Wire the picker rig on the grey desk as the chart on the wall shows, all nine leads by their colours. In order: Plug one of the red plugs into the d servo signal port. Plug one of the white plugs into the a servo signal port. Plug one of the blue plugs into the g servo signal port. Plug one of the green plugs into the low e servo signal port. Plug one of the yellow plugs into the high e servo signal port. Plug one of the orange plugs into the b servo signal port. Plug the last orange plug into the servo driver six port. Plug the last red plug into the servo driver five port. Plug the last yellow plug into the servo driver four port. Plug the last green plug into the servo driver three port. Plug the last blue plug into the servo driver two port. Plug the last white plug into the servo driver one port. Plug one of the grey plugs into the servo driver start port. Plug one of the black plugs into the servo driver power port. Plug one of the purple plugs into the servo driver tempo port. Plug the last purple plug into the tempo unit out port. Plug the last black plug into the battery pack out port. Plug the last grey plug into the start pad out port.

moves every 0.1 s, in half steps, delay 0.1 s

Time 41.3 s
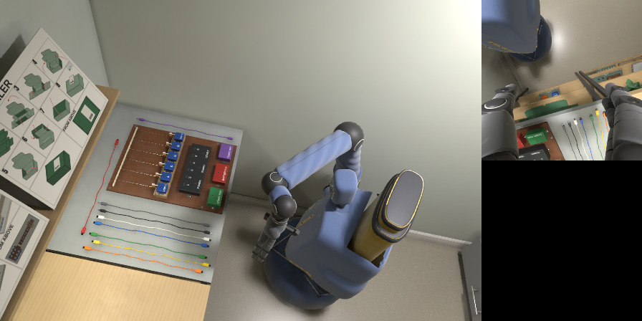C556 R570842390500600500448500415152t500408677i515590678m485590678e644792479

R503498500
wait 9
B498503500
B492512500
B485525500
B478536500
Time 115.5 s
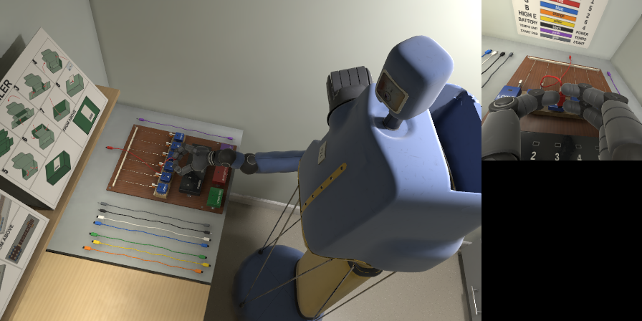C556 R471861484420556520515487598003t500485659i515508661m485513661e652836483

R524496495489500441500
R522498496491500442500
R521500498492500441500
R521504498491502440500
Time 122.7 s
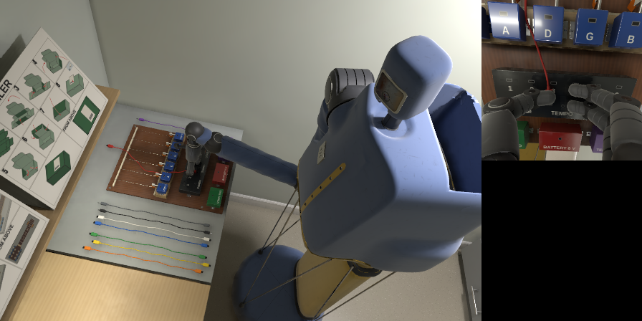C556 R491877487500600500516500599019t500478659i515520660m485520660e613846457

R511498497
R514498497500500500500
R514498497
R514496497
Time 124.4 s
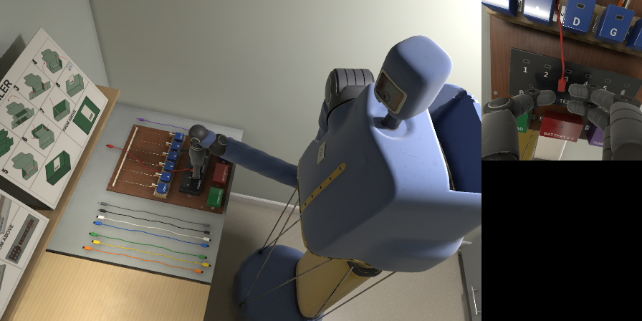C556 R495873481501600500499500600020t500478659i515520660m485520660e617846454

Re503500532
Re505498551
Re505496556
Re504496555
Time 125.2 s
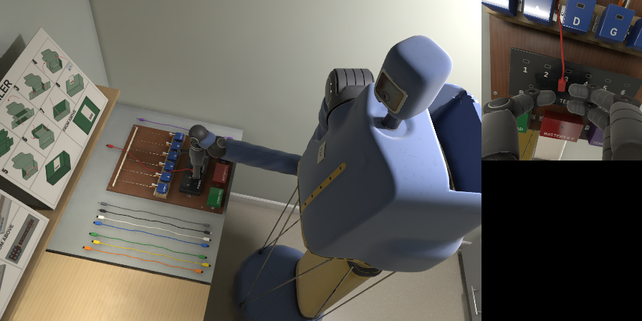C556 R495873481500600500499500600020t500478659i515520660m485520660e618844477

Re491490554
R501498499500500503500e497492535
R497498497499498510500e511500497
R494500495499496516500
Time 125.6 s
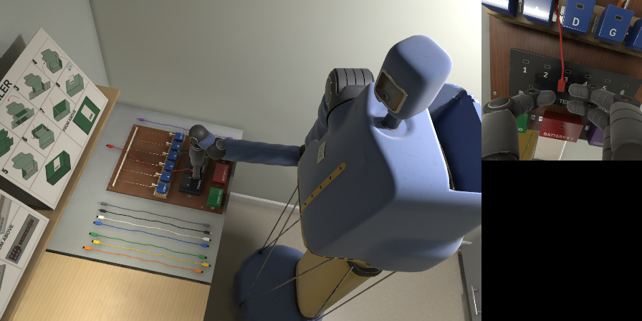C556 R495874481499600500499500600020t500478659i515520660m485520660e618842484

R493500496499494518500
R491500498499494518500
R491500498499496518500
R491502498499496518500
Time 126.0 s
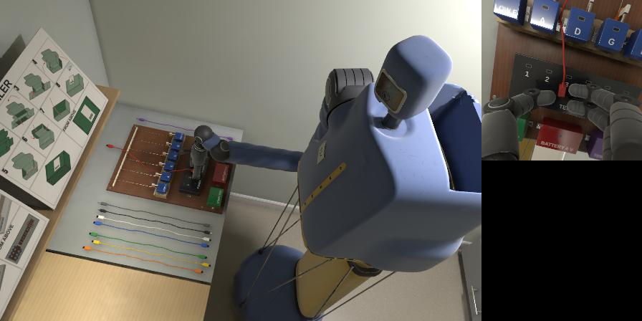C556 R492874481486599498495501600020t500478659i515520660m485520660e623844471

R491502498499496518500
R491500498502496518500
R491500498502496518500
R496502499501496517500
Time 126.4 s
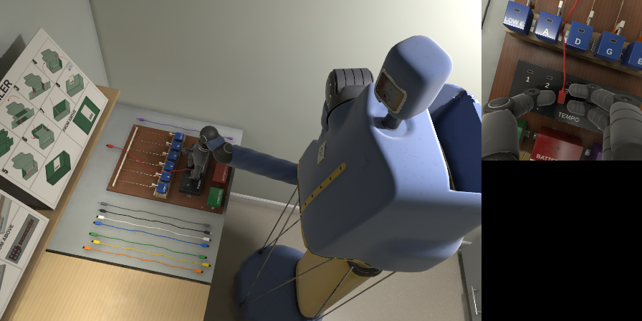C556 R490875481474596497492501600020t500478659i515520660m485520660e625845449

R500504497502498510500
R503504497
R503504503
R503504500
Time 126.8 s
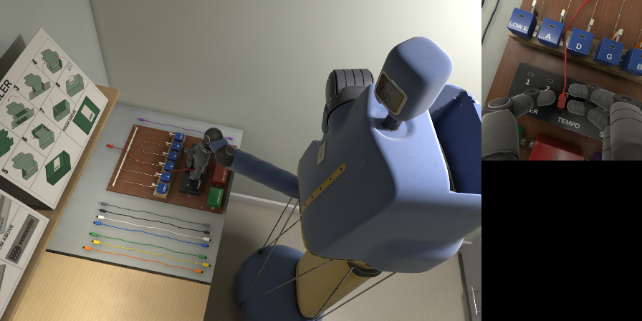C556 R489876480468595496490500599020t500478659i515520660m485520660e625844437

R503502497
R503502497
R503502497e495500493
R503502497e493500496
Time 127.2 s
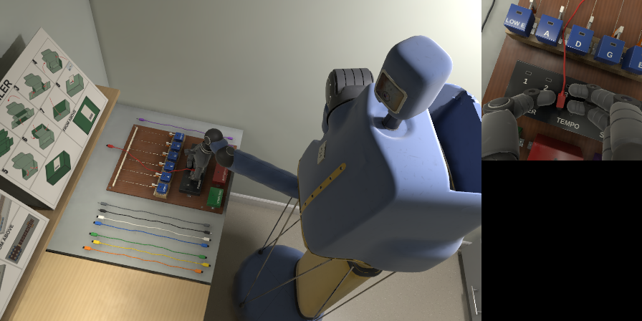C556 R489877481468595497490500600020t500478659i515520660m485520660e625844436

R503504500e493500499
R503504500e493500499
R501496499e497500497
Rm500501502e498500493
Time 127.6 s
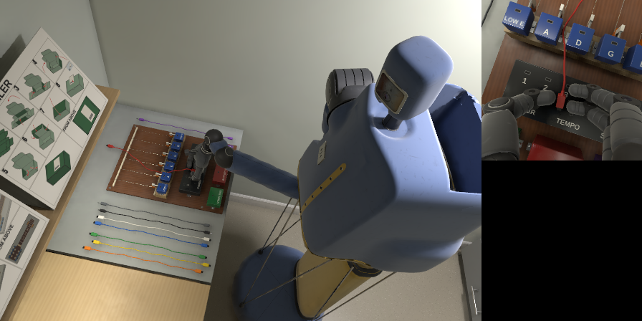C556 R490878481468595497490500600019t500478659i515520660m485519658e625844437

Rm500501502
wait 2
Rm500501501
hold
Re494500500
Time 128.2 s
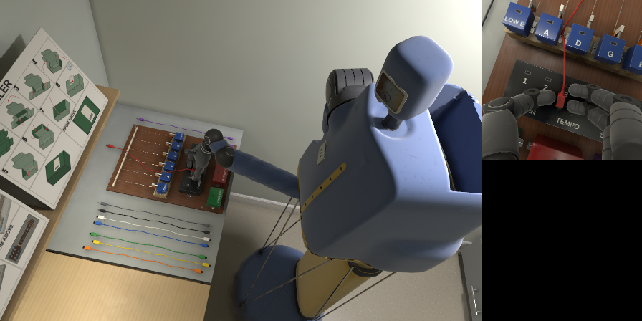C556 R490877481468595497490500600019t500478659i515520660m485520660e625844437

Re493502510
Re492502514
Rt500505500i500495500m500496501e492502512
R500500497m500495500e490502496
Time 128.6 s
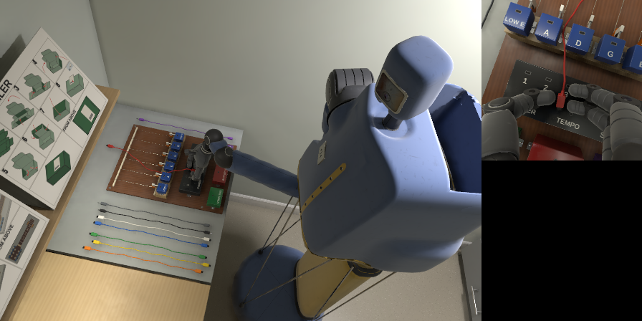C556 R490877481468595497490500600019t500478659i515520660m485520660e624844441

R500500494500498503500t500505500i500495500m500495500e491500483
Rt500504500i500495500m500495501e492500482
Rt500503500i500495500m500501501
R501498499t500498500i500495500
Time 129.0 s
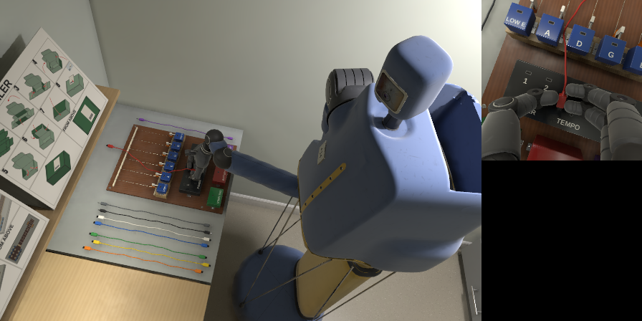C556 R489877480467594497489500599009t500484659i515515660m485515659e623844439

Rt500500499i500499499m500499500
Rt500503498i500498498m500497500
Rt500506497i500497498m500496499
hold
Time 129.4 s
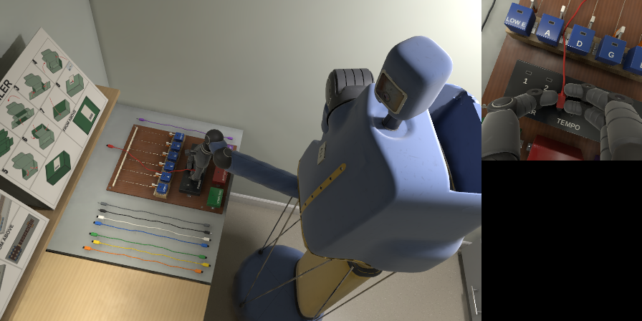C556 R489877481467594497489500599007t500484659i515513660m485514659e623844439

Re498498493
R500494497i500496498m500496499
R500488497
R501482499
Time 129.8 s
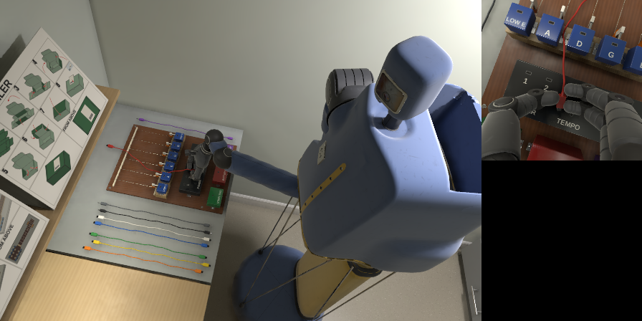C556 R489877480467594497489500599006t500485658i515513660m485514660e624845441

R503480500
R501478499
R503480497
R503486497
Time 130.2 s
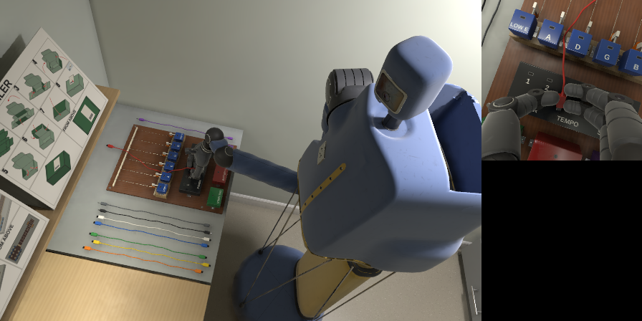C556 R489874481467594497490500599006t500485658i515513660m485514660e625845446

hold
hold
hold
R501498499
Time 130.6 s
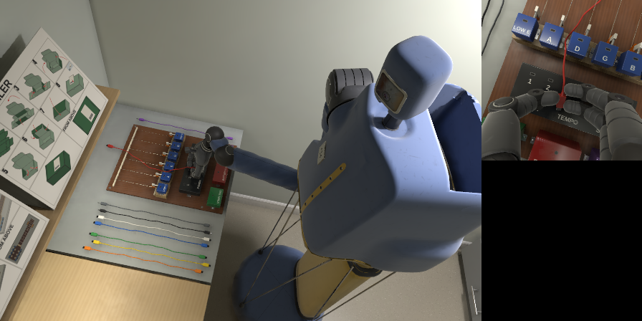C556 R489872480467594497489500599006t500485658i515513660m485514660e625845448

hold
hold
hold
hold
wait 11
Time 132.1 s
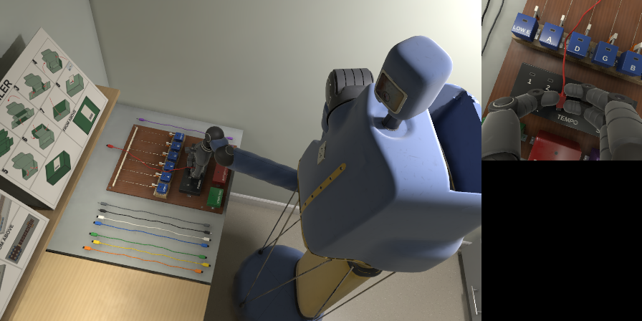C556 R489873480467594496489500599006t500485658i515513660m485514660e625845448

hold
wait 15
R496474499507504501500e512498558
R489450500511510502500e520496619
R479442502507522507500e508492633
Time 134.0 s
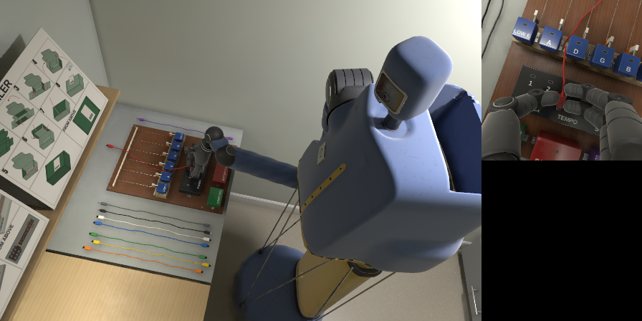C556 R488868481467594502493495600006t500485658i515513660m485514660e628844463

R467446500502532513500e490490608
R463460496504532522500e505488578
R467478494510526534500e525484564
R474490493513520545500e550494487
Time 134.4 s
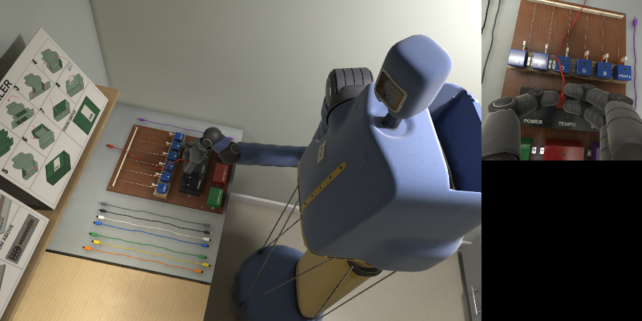C556 R481861481455588515516491598006t500485658i515513660m485514660e629840491

R479492494516514550500e575508404
R490494488513508536500e569512392
Re538500453
hold
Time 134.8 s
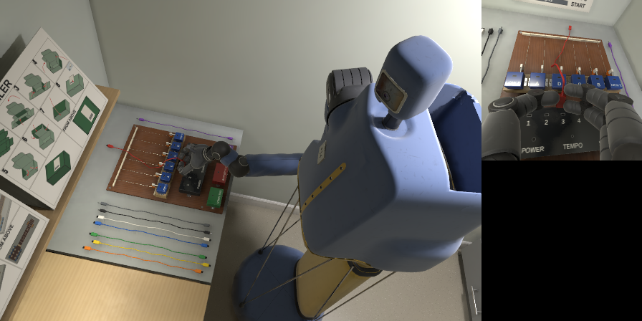C556 R477859481437574525525488596006t500485658i515513660m485514660e638841478

hold
hold
hold
hold
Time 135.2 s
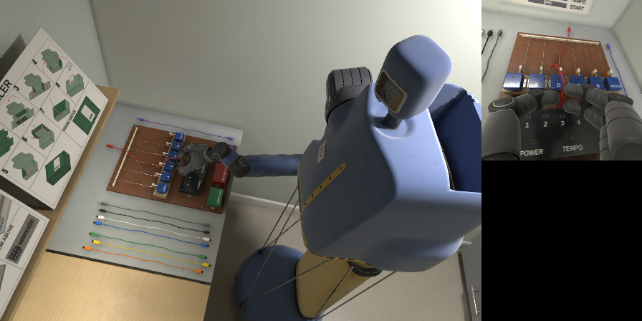C556 R477860482437573525525488596006t500485658i515513660m485514660e639841477

R504494493
hold
hold
hold
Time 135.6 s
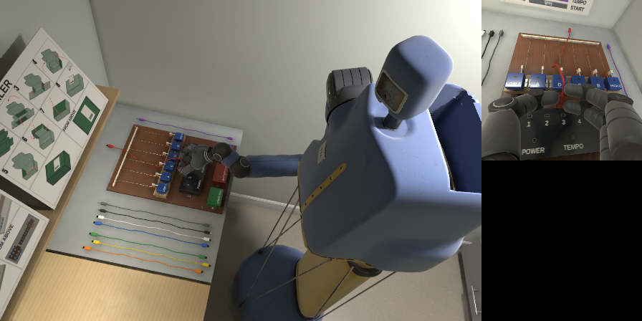C556 R477860481437573525525488596006t500485658i515513660m485514660e639841477

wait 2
R493500499508502521500e537492499
R483504501516502542500
R483506498520496552500
R482506499523490551500e557472553
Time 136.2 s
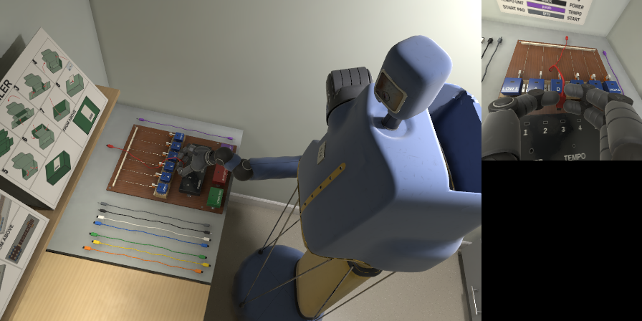C556 R474860482425559531528486595006t500485658i515513660m485514660e649838478

R482510499525484550500
R480512501526482546500
R480512501521482542500
R479510499517482538500
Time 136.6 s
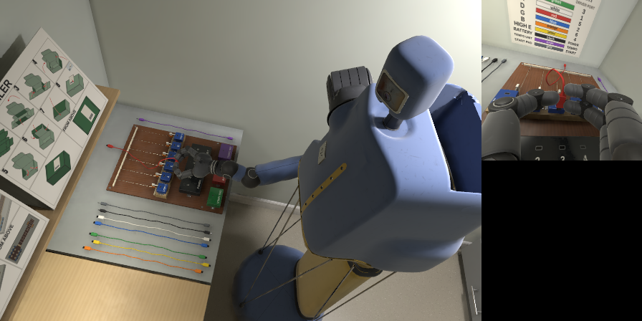C556 R469862482408526529524478595006t500485658i515513660m485514660e654834489

R476510502511486529500
R473508505505488521500
R476504505500492511500
R485502502
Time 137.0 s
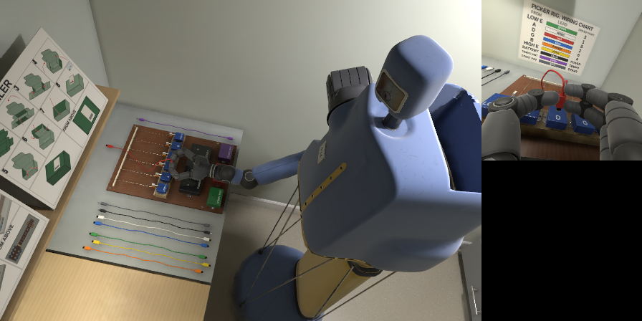C556 R464864483403506522520476595006t500485658i515513660m485514660e650834494

R493498499500496500500
R500496497500498500500
hold
R501498499
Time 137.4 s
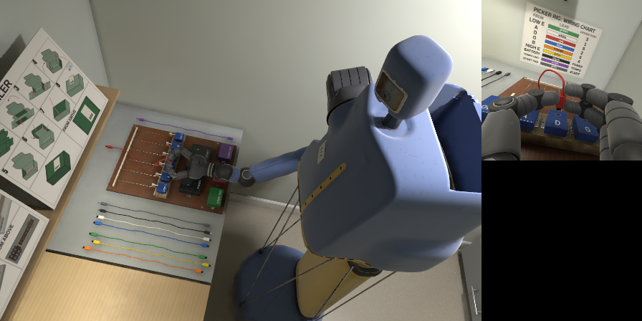C556 R462864483402506520518477596006t500485658i515513660m485514660e649834495

hold
hold
hold
R500498500
hold
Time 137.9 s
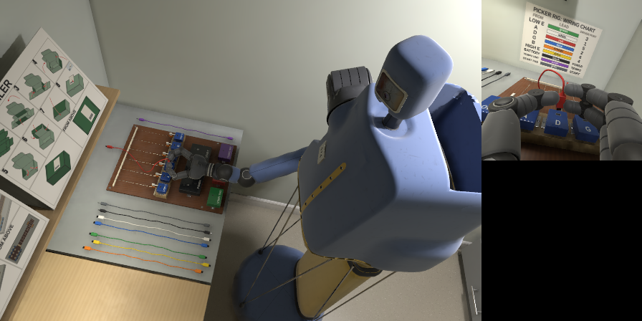C556 R462864483402506520518477596006t500485658i515513660m485514660e649834495

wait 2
R503500500
R503502500
R503504500
R503506500
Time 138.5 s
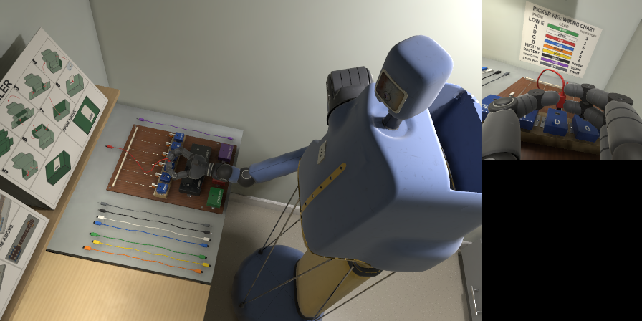C556 R462865484402506520518477596006t500485658i515513660m485514660e649834495

R503506500e498498509
R501504499
R500504500
R501504499
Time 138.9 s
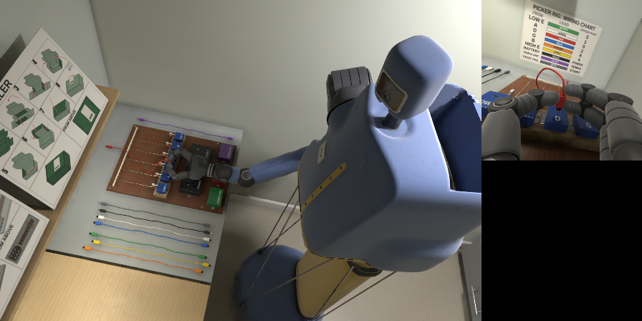C556 R462867484402506520518477596006t500485658i515513660m485514660e648834496

R501502499
R503502497
R501502499
R501502499
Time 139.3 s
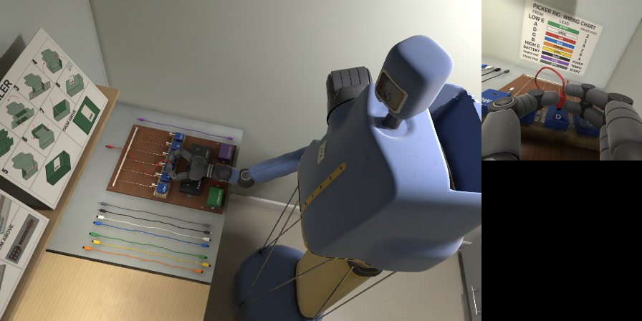C556 R462868484402505520518477596006t500485658i515513660m485514660e648834496

R501502499
R503504497
hold
R501496499
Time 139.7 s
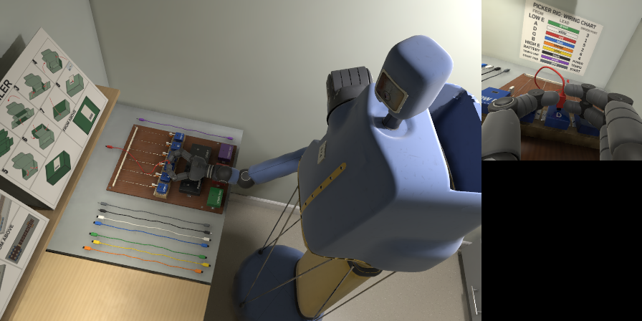C556 R462869484402505520518477596006t500485658i515513660m485514660e648834495

hold
hold
hold
hold
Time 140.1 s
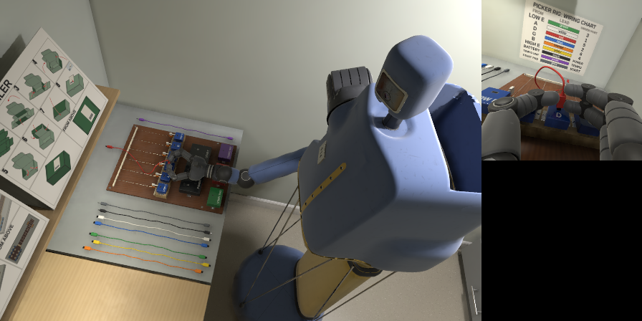C556 R462869484402506520518477596006t500485658i515513660m485514660e648834495

hold
R501496499t500505498i500496498m500495498
R499496501t500506497i500495497m500494497
R496496502t500507497i500494497
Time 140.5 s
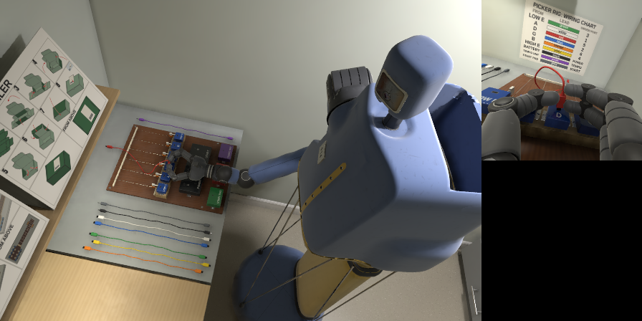C556 R462868484402506520518477596006t500485658i515513660m485514660e648834496

R496498502
hold
R501500499
R501498499
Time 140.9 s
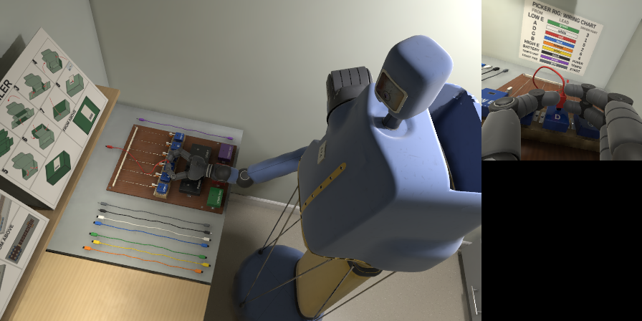C556 R461869485402506520518477596005t500486658i515513660m485514660e647834496

R500498500
R499500499
R499500499
R499500499
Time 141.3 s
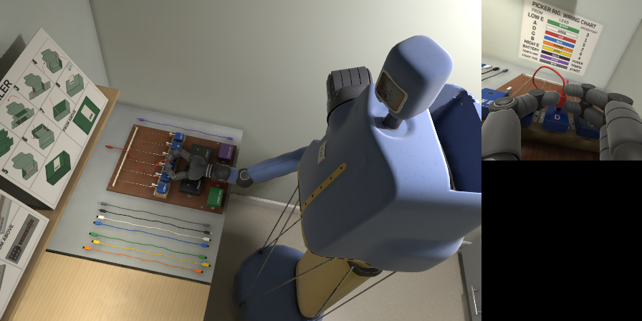C556 R461869485402505520518477596005t500486658i515513660m485514660e646834496

R499500499
R497500497
R498500496
R500500494
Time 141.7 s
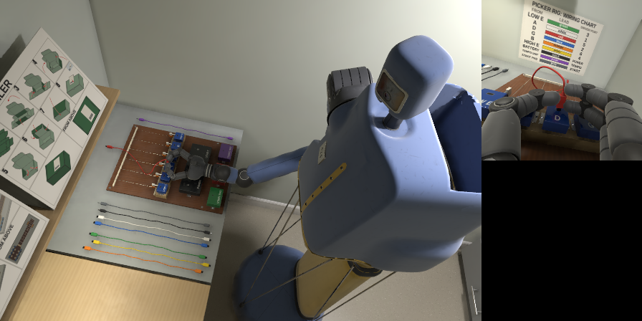C556 R460869485402506520518477596004t500486657i515512660m485514660e646835495

R501500493
R503500494
R503502497
R503502500t500503499i500496498m500494498
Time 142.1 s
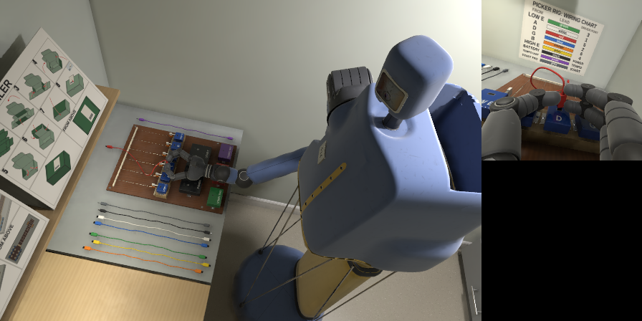C556 R460869484402506520518477596004t500487657i515512660m485514660e646835495

R503504500t500501500i500498499m500496499
hold
hold
hold
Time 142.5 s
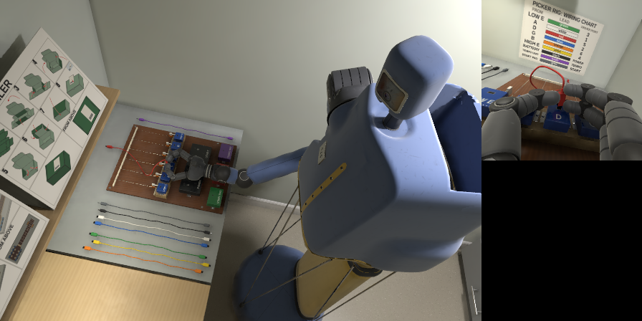C556 R460869485402506520518477596004t500486659i515512660m485513660e646835495

hold
Rt500503498i500497499
R501500499497500500500
R501502499494500500500
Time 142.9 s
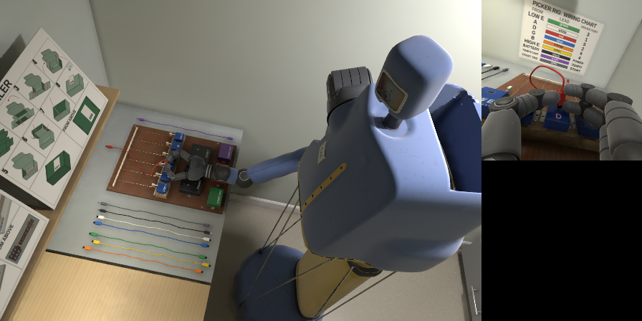C556 R460869485402506520518477596004t500486659i515512660m485513660e646835495

R501502499493500502500
R501502499i500497498
R501502499496500502500t500504498m500496498
R501504499496500502500
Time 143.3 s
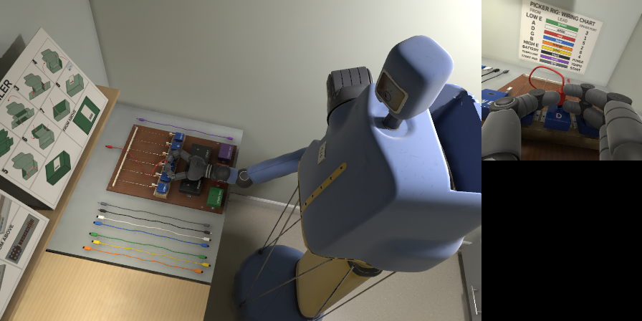C556 R461870485402506520518481596004t500486658i515512660m485513660e647835494

R501504499494500500500
R501506499t500505498i500496498m500495498
R501508499
R501510499t500506497i500495497m500494497
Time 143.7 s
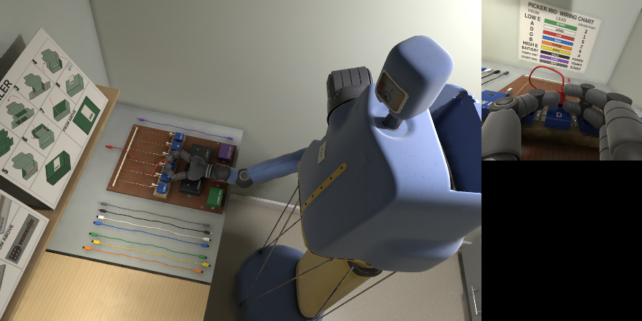C556 R461870485402506520519484597004t500486658i515512660m485513660e647835494

R501514499
R501516499t500507496i500494496m500493497
hold
hold
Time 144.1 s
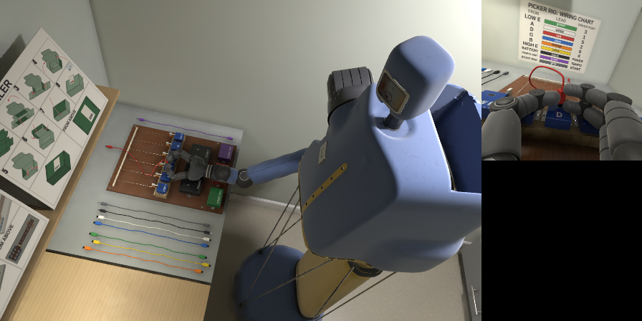C556 R461870485402505520519484597004t500486658i515512660m485513660e647835494

Rt500508495i500493496m500492496
R504514498
R506514500
R504516501t500510494i500492495m500491495
R503516503
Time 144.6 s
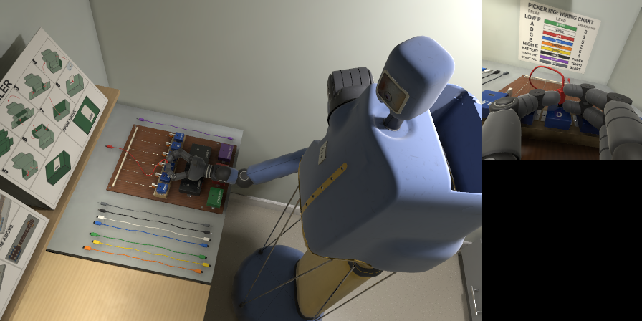C556 R461870485402505520519484597004t500486658i515512660m485513660e647835494

R501516501
R499516499t500511494i500490495m500490495
R497516497
R498516496t500512493i500490494m500489495
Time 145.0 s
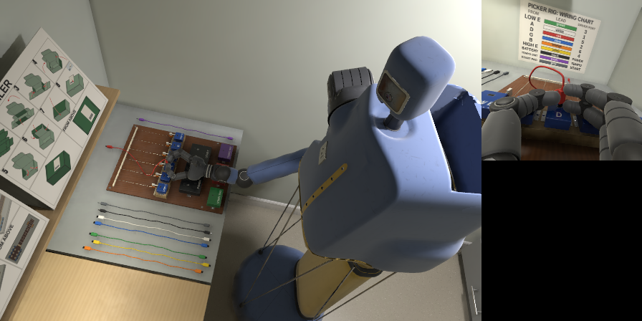C556 R461870485402505520519484597004t500486658i515512660m485513660e646835494

R501516496
hold
R503516500t500513492i500488493m500488494
hold
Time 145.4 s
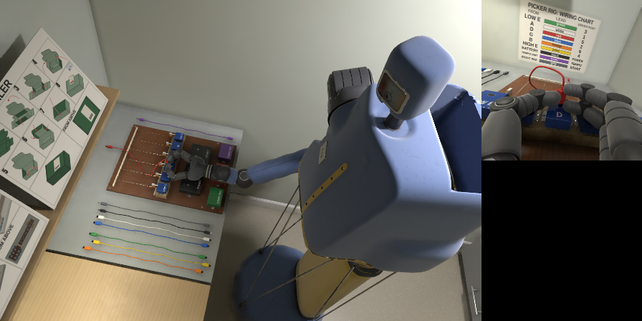C556 R461870485402506520519484597004t500486658i515512661m485513660e647835493

hold
R503510497
R504504498t500511493i500490494m500490494
R503498500t500509494i500491495m500491495
R501492499i500492496
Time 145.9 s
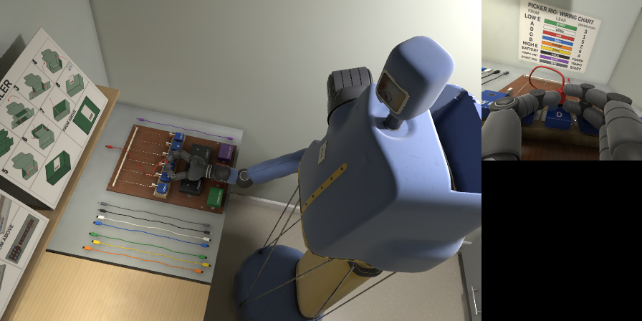C556 R461870485402506520519484597004t500486658i515512661m485513660e647835494

R503482497t500508495i500493496m500492496e502494513
R503472497499500499500t500507496
R506474497498504487500m500493496
R508478494496508475500
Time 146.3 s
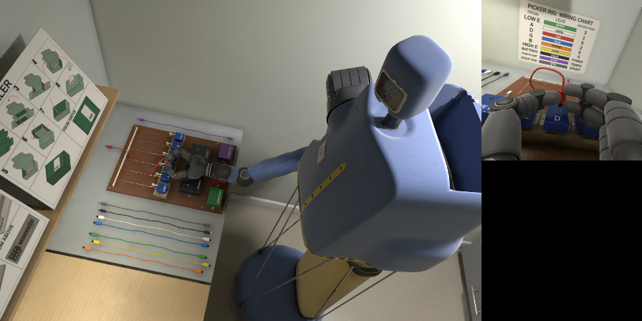C556 R461867485402508520519484597004t500487658i515512661m485513661e648834495

R512480492494512465500i500494496
R514480494493514458500t500506496
R518480495491514451500e480516468
R521480495489514447500e462522459
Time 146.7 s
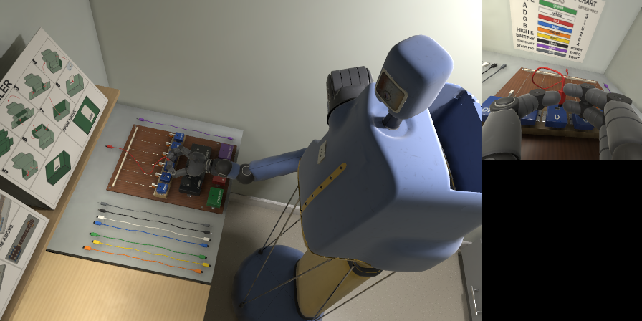C556 R464864485410534527522483596004t500486658i515512661m485513660e647836489

R524482495488514445500e443526450
R524484495485512445500e423528451
R522490493484508453500e418524471
R520492494484506461500e413514506
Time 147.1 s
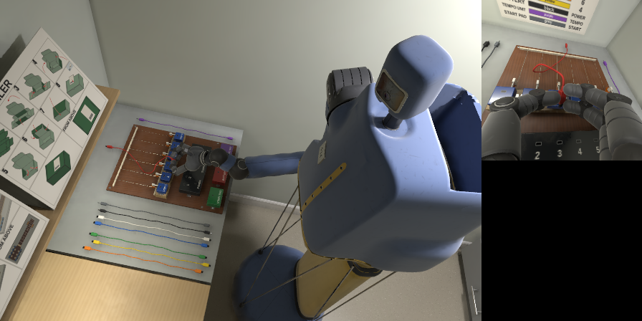C556 R469862484432567529524483596004t500486658i515512660m485513661e635841481

R517494496486504465500e394498568
R518496498483500462500e375478627
R524500498479498458500e380464651
R530504500473494456500e414468608
